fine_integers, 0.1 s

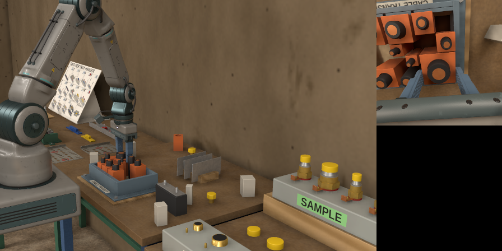R 444 169 74, 1 0 -100, -2 100 0, 59. Base. Camera -293 -1347 629, 53 81 -26, 84 -55 1
44404,16881,7444,-242,31354,34,5881,0,0,0

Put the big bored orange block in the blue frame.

44409,16895,7333,-242,31355,32,6881,3,0,-2
